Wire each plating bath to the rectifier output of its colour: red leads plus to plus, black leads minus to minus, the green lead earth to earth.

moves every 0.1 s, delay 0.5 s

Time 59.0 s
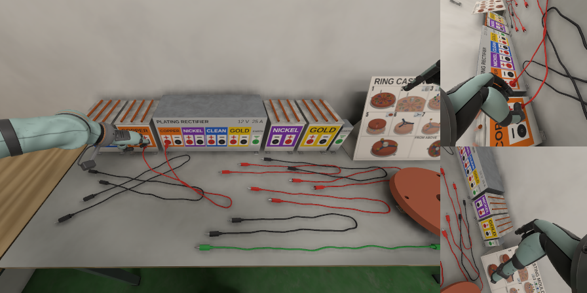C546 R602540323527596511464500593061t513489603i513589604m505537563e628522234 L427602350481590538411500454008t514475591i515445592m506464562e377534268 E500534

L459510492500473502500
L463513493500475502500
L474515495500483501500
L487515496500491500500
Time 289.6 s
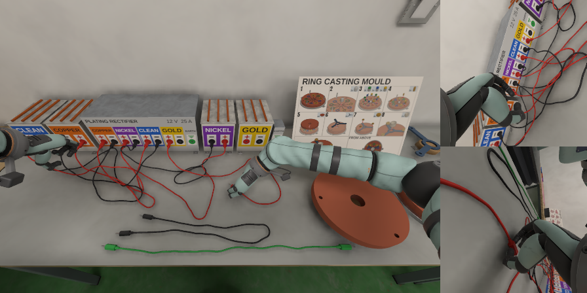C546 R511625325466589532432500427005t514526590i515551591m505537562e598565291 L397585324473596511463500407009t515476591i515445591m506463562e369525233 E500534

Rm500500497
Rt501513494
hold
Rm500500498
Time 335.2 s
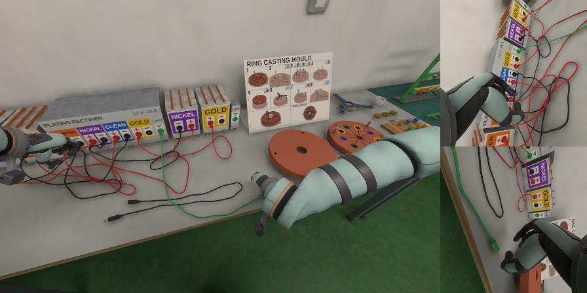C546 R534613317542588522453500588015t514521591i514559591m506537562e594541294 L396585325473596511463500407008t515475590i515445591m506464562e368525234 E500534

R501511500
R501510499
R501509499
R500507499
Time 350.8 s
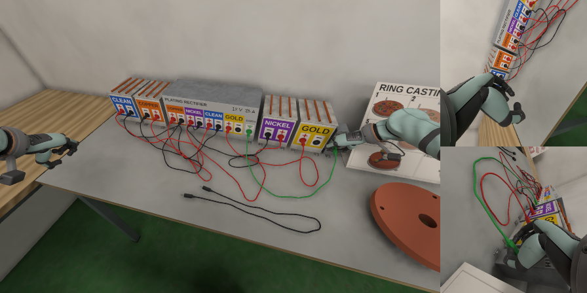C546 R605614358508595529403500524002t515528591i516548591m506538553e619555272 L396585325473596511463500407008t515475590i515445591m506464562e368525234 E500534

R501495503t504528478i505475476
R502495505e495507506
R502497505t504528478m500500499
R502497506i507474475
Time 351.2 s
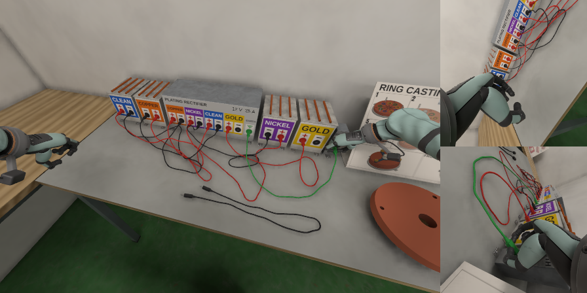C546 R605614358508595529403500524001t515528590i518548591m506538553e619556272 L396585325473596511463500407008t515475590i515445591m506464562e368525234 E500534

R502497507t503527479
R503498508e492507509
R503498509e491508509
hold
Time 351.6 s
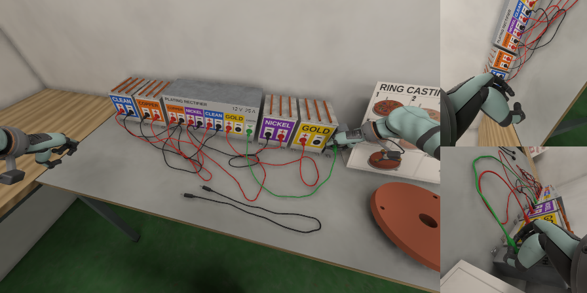C546 R606614360508595529403501524000t516530590i516548591m506538554e618556273 L396585325473596511463500407008t515475590i515445591m506464562e368525234 E500534

hold
hold
R500499502500501501500t499515491i503484490
R500499499t501500500i500499500
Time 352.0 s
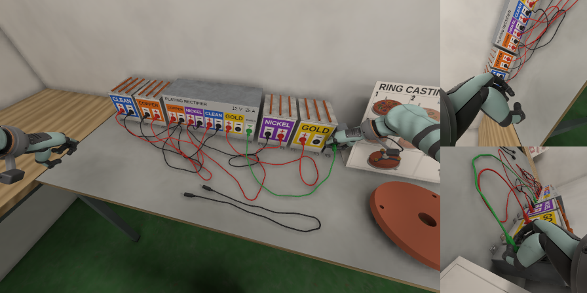C546 R607613362508595529403501523000t520531589i516549592m506537552e616559277 L396585325473596511463500407008t515475590i515445591m506464562e368525235 E500534

Rt500499500i500501500
R499499500t500499500i500502500
Rt500499500i500502500
R499499499t500498500i500503500
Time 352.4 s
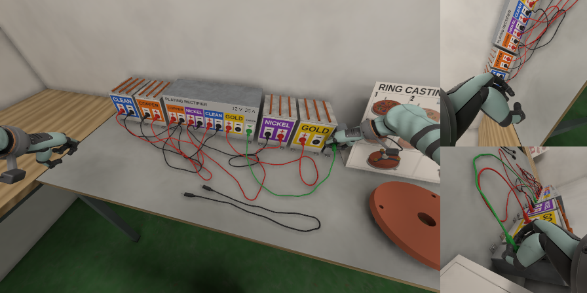C546 R607613362508595530403501523000t520531589i515549592m505537552e616560277 L396585325473596511463500407008t515475590i515445591m506464562e368525235 E500534

R499499495502501500500t500498500e505504493
R498498491504501499500e511504485
R497497489505501499500
R497497488505501499500
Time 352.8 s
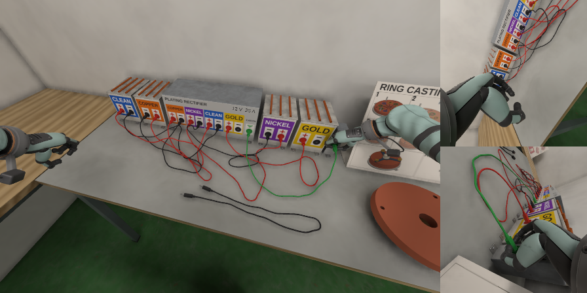C546 R606613361507595530403500523003t520528589i515551592m506537552e617559275 L396585325473596511463500407008t515475590i515445591m506464562e368525234 E500534

R497497489504501499500
R497498490504501499500t498500500m500499503
R498499493t496500501m500499505
R499499497t496500501m500500506
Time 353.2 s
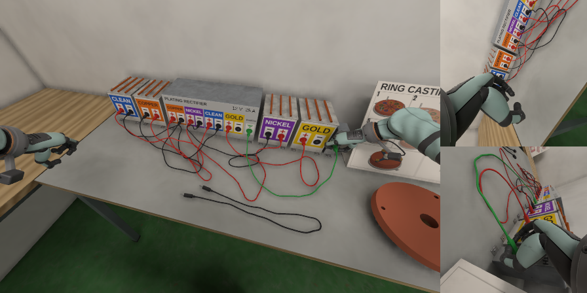C546 R606613358509594533403500524006t520526589i515553592m506537552e619560270 L396585324473596511463500407008t515475590i515445591m506464562e368525233 E500534

Rt496500501i499500499m500500505
Rm500500505
Rt498502500i500496499m500500504
Rt499504500i500495500
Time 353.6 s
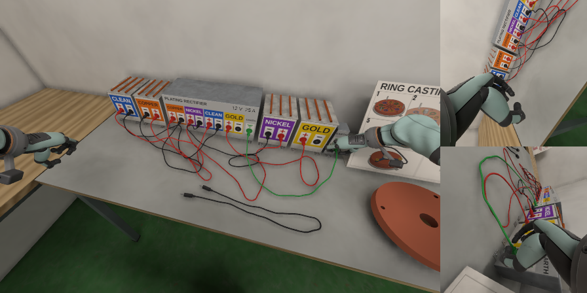C546 R604613354511591539403500526006t519526590i515553592m506536555e625558262 L396585325473596511463500407008t515475590i515445591m506464562e368525233 E500534

Rt500504500i501495500
Rt500503500i500495500
Rt500502500i500495500
Rt500498500i501495500
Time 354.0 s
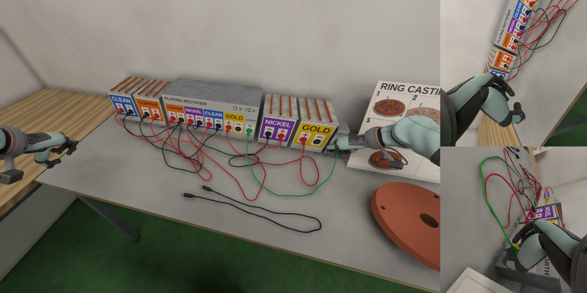C546 R604613354511591539403500526006t515526590i515553592m506536561e624558262 L396585324473596511463500407008t515475590i515445591m506464562e368525233 E500534

Rt501504497i501495497
Rt503517489i504485488m500500498
Rt505527480i506478479m500500497
Rt505528477i507476476
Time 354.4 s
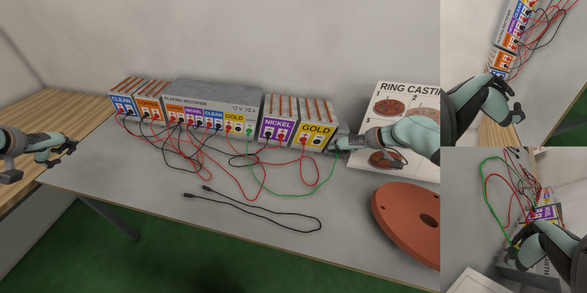C546 R604613354511591539403500526000t515530591i515546592m506537562e624558262 L396585324473596511463500407008t515475590i515445591m506464562e368525233 E500534

Rt504525481i506478480m500500497
Rt503521486i505480485
Rt502518489i504483488m500500497
Rt502514492i503486491
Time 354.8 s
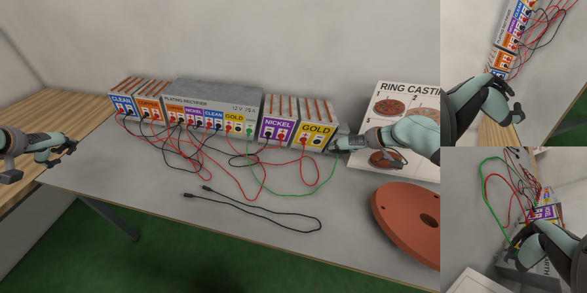C546 R604613354511591539403500526000t515531589i516544591m506537561e624558262 L396585324473596511463500407008t515475590i515445591m506464562e368525233 E500534

Rm500500497
hold
hold
R501498501t502515491m500500498
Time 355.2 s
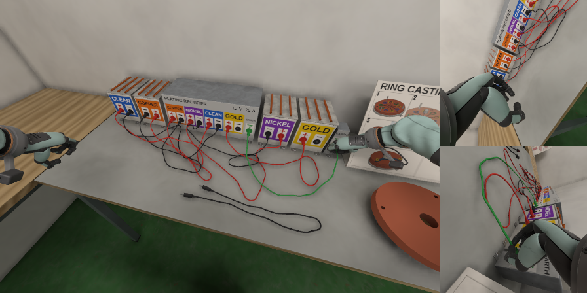C546 R604613354511592539403500526000t515532590i516544591m506537558e624558262 L396585324473596511463500407008t515475590i515445591m506464562e368525233 E500534

R502498502
R502498503t502517490i503484489m500501498
R502499505t503520487i504482486
R502500507t503522485i505480483
R502500507t504524482i505478480
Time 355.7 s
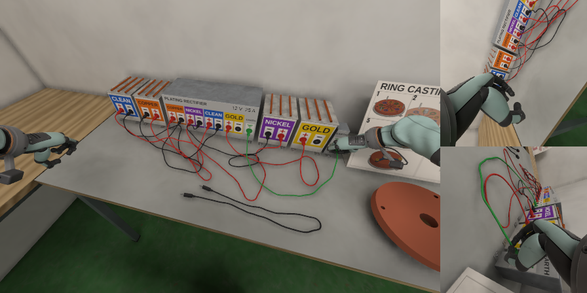C546 R604613354511591539403500526000t515532590i516544592m506537555e624558262 L396585324473596511463500407008t515475590i515445591m506464562e368525233 E500534

R502499506t504526480i506476478
R503499508t505528477i507475475
hold
hold
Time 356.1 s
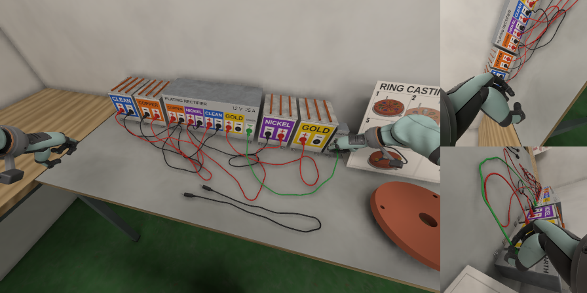C546 R605613356511591539403500526000t515532590i516544591m506538553e624559264 L396585325473596511463500407008t515475590i515445591m506464562e368525234 E500534

Rt505527478i507475476
hold
R502498506i506475477
R501498503t503521486i505481485m500499502
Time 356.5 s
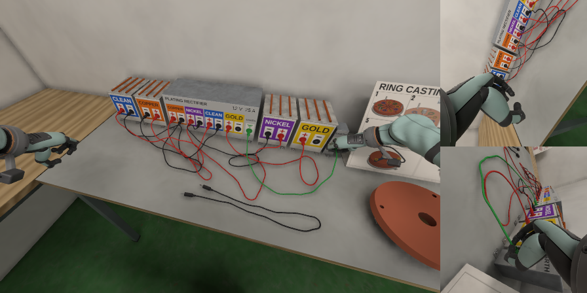C546 R605613357511591539403501525000t516532589i516544591m506538552e623560266 L396585325473596511463500407008t515475590i515445591m506464562e368525235 E500534

R500498499t500506497i501496496m500498506
Rt499494501i499509500m499500507
R500499500t499492502i498511501m499501506
Rt499491502i498511502m500500505
Ri499505501
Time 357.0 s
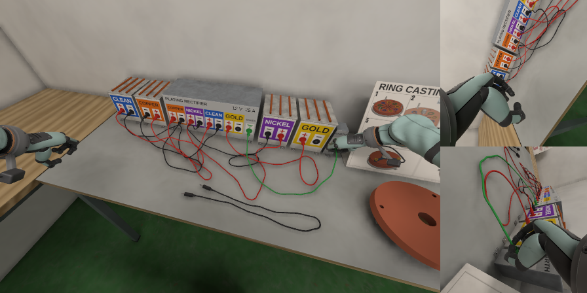C546 R605613357511591539403501526000t516532589i516544591m506538553e623560266 L396585325473596511463500407008t515475590i515445591m506464562e368525235 E500534

Rt500498500i500501500m500500502
Rt500501500i500499500
hold
Ri500499500
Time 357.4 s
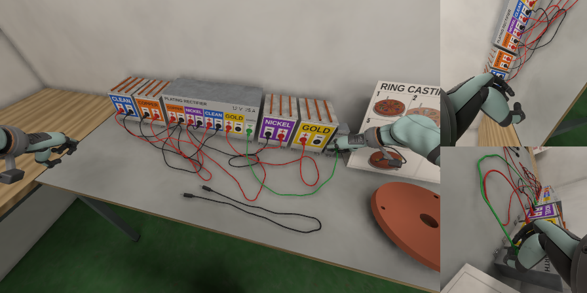C546 R605613356511591539403500526005t515527590i515552591m505537560e623559264 L396585325472596511463500407008t515475590i515445591m506464562e368525234 E500534

R499493497
R498484491
R493477485500499500500
R485474479501496500500
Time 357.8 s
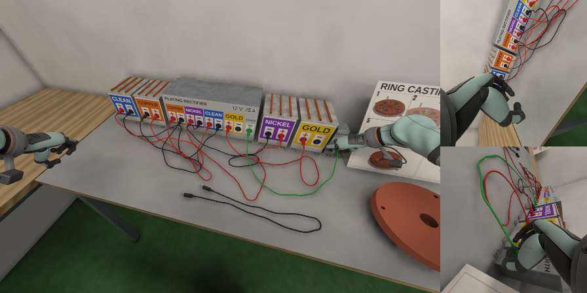C546 R605613356511591539403500526009t514524591i514555592m505537562e624559264 L396585324473596511463500407008t515475590i515445591m506464562e368525233 E500534

R474478479501492501500
R461487484500487501500
R453492488500483500500e496500508
R451494489500482500500e494502512
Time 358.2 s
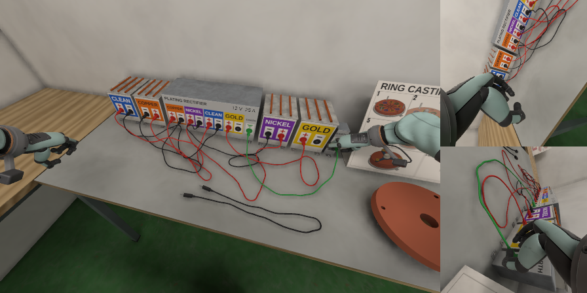C546 R604609353511591539403500526009t515525591i515555592m505537562e625557262 L396585324473596511463500407008t515475590i515445591m506464562e368525233 E500534

R451495489501482501500e492505516
R451496488501482501500
R451496488501482501500
R451498489501483501500
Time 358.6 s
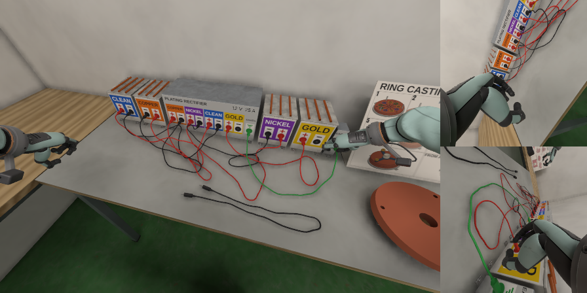C546 R590602346505591541401500511009t515525591i515555592m505537562e627552257 L396585325473596511463500407008t515475590i515445591m506464562e368525234 E500534

R451499489500483500500
R452500489500482500500
R452501489501482501500
R451501488501483501500e477509525
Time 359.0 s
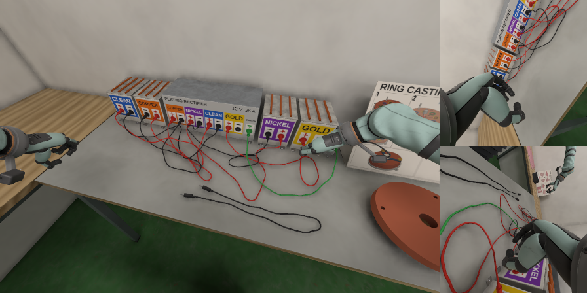C546 R568600342493590542401500483009t515525591i515555592m505537562e625553263 L396585325473596511463500407008t515475590i515445591m506464562e368525234 E500534

R452501488501483501500e474508526
R452502489501483501500e470510526
R452503489501483501500
R452504489500483501500
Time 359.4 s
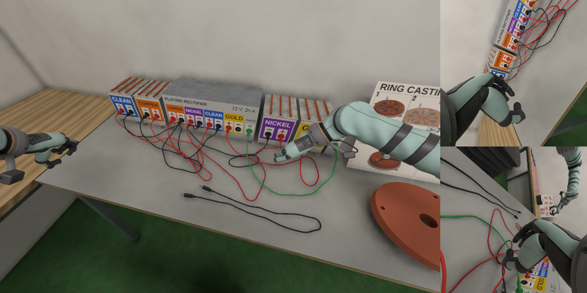C546 R546601337482590539410500457009t515525591i515555592m505537562e618558273 L396585325473596511463500407008t515475590i515445591m506464562e368525234 E500534

R453506489500483501500
R453507489501483501500
R454508489501483501500
R456509489501484501500
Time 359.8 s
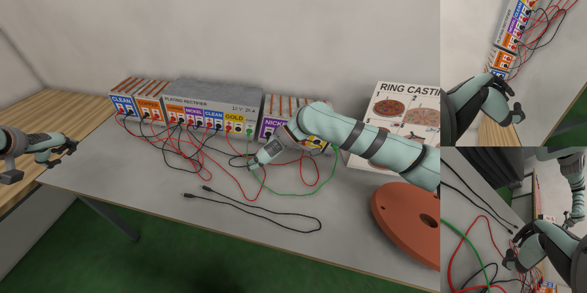C546 R523602332471589534424500435009t515525591i515555592m505537562e607562284 L396585325473596511463500407008t515475590i515445591m506464562e368525233 E500534

R465511491501488501500
R480514495501493501500
R492512497e489505501
hold
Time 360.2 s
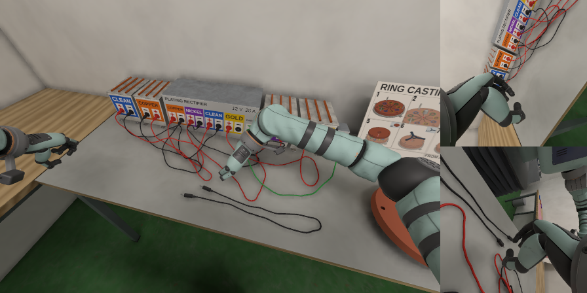C546 R501606328462589525444500417009t515525591i515555592m505537562e590567294 L396585325473596511463500407008t515475590i515445591m506464562e368525233 E500534

R502500499500500500500
hold
hold
hold
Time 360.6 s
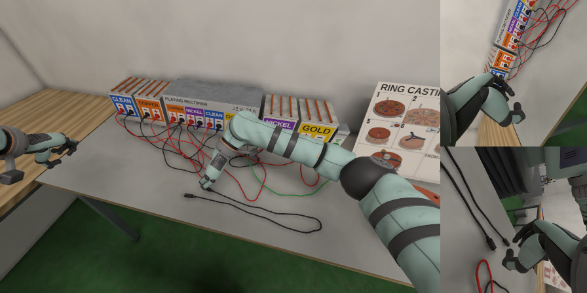C546 R488612325457588519459500409009t515525591i515555592m505537562e575571298 L396585324473596511463500407008t515475590i515445591m506464562e369525233 E500534

R501498499
hold
hold
R502498499
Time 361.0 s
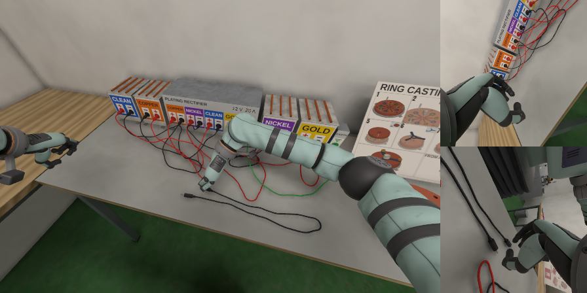C546 R488613325457588519459500409009t515525591i515555592m505537562e574571298 L396585325473596511463500407008t515475590i515445591m506464562e369525233 E500534

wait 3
R502508498500501500500t500495500i500504500
R502516498500502500500
R502517498
R501515498500501500500
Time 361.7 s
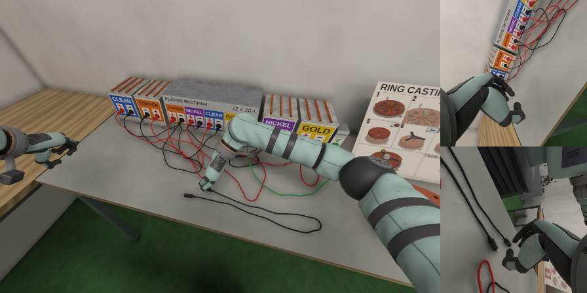C546 R488613325457588519459500409009t515525591i515555592m505537562e574571298 L396585325473596511463500407008t515475590i515445591m506464562e369525233 E500534

R501512498
R501510499
R501509499
R501508499
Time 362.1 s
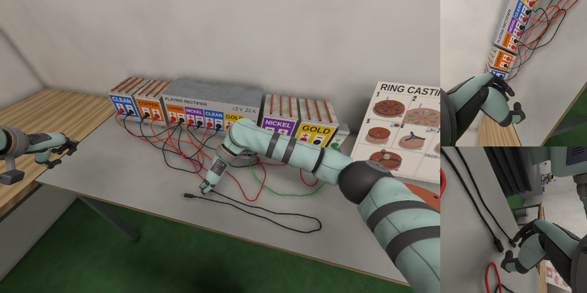C546 R488618325458588520457500410014t514521591i515558592m505537562e574573297 L396585325473596511463500407008t515475590i515445591m506464562e369525233 E500534

R501504499
hold
R501501499
hold
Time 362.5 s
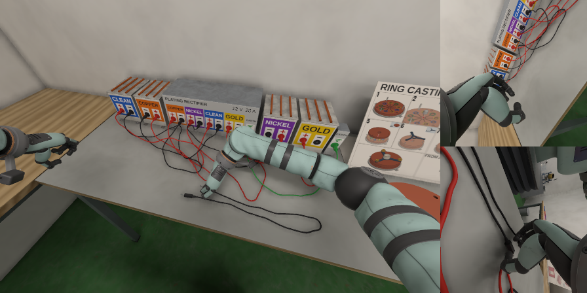C546 R488624324458589520457500410015t514520591i514559592m505537562e573577296 L396585325473596511463500407008t515475590i515445591m506464562e369525233 E500534

Rt500503500i500498500
Rt500505500i500496500
hold
Ri501496500
Ri501496501
hold
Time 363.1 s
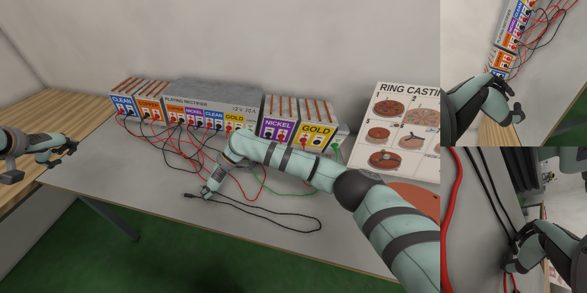C546 R488625325458588520456500410015t514520590i514559591m505537562e573579296 L396585325473596511463500407008t515475590i515445591m506464562e369525234 E500534

R501500500501500500500t501502501i500496501
Ri500496500
Rt500503500i500495500
R501501499i500495500
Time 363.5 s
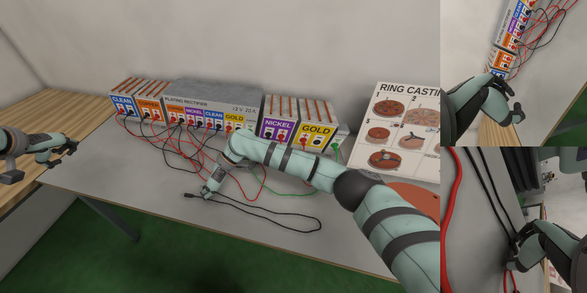C546 R488625325458588520456499410010t514524590i514556591m505537562e573579296 L396585325473596511463500407008t515475590i515445591m506464562e369525234 E500534

Rt500502500i500498501
Rt501503498i501496498m500500499
Rt502509495i502491495m500500497
Rt502513492i503487492
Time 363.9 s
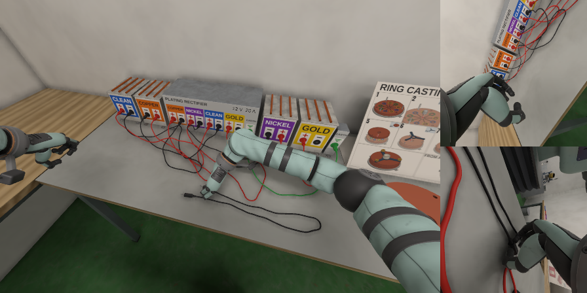C546 R488625325458588520456500410006t514526591i515553591m505537562e573579296 L396585325473596511463500407008t515475590i515445591m506464562e369525234 E500534

Rt502512494i502488494m500500497
Rt502513494i503487494m500500497
hold
Rm500500497
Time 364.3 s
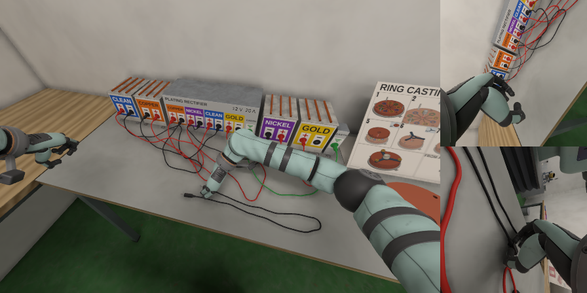C546 R488625325458588521456500410004t514527590i515550591m505537562e573579296 L396585325473596511463500407008t515475590i515445591m506464562e369525234 E500534

hold
hold
Rm500500498
hold
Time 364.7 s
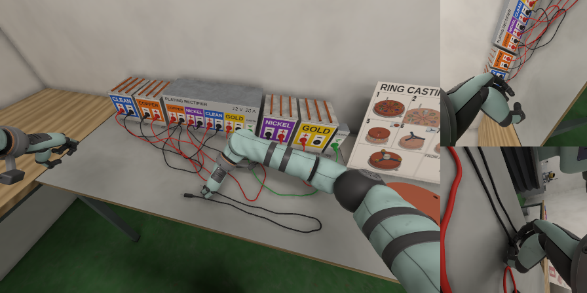C546 R488625325458588520456500410001t515529589i516549590m505537558e573579296 L396585325473596511463500407008t515475590i515445591m506464562e369525234 E500534

hold
Rm500501498
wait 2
R501489499t502520488i504482487
R503477500500501500500t503524484i505478483
R510471501499504501500t503522487i505480486
R519472502499507501500t502517491i504483489m500500499
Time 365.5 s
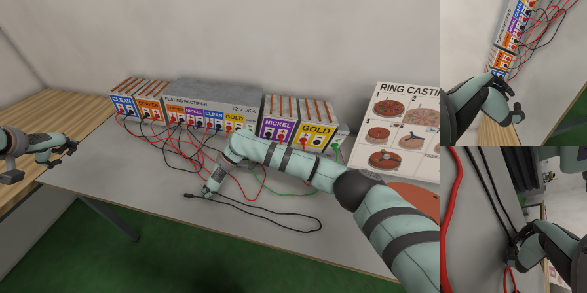C546 R488625325458588521456500410002t515529589i515548590m505538553e573579296 L396585325473596511463500407008t515475590i515445591m506464562e369525234 E500534

R532479505498512501500t502513494i503486492
R543486507497517501500t502515491i504484489e542491487
R549489508497520501500t502518489i504482487e545491482
R549490508497520502500t503520487i505480485m500500501e543493478
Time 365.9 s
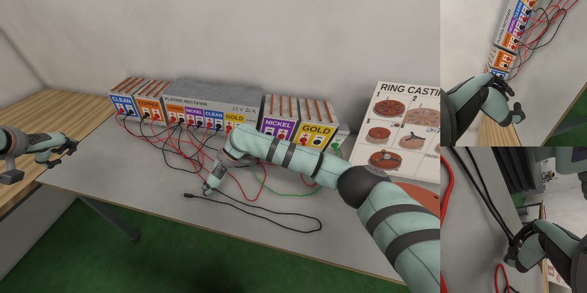C546 R489619325458588521455500411001t515530589i516548591m505538553e575576296 L396585325473596511463500407008t515475590i515445591m506464562e369525233 E500534

R549492508497519502500t503522485i505478482e539494475
R549494508498520502500t504524483i506477480e536494474
R549496509498520502500e533493472
R550497509498520503500e529493472
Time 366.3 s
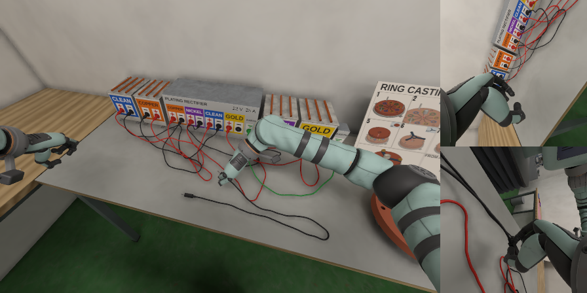C546 R505611328462589527437497423001t515530590i515548591m505538552e589571293 L396585324473596511463500407008t515475590i515445591m506464562e369525233 E500534

R550497509498520503500t503524483e526492472
R549498508498520502500t502521486i505479483m500500499e523492473
R549499508498520502500t501517490i504482487e520492473
R549501509499520503500t500513493i503485490m500501498e517492474
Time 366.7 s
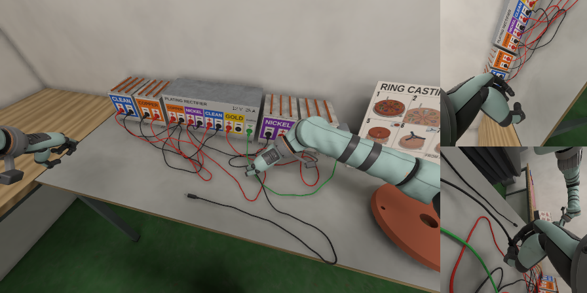C546 R527608332469589535416492446001t515530590i515548591m505538553e608568281 L396585324473596511463500407008t515475590i515445591m506464562e368525233 E500534

R549502509499520503500t500511495i503487492m500500499
R549504508499520502500
R547505508500520502500
R544505508500518503500t501512494i503488492m500500501
